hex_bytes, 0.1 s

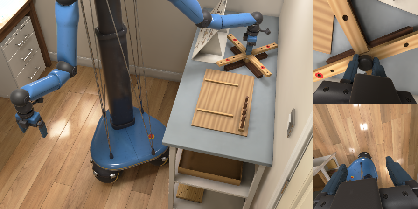R -572 1251 993, 0 100 0, -96 0 29, 94. L 533 1329 1662, -1 100 0, 15 0 99, 35. Base. Camera 2229, -1 73 68, 100 1 0

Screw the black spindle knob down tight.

8008008008008008000007FD7FD8017FA801A32FFF800800800
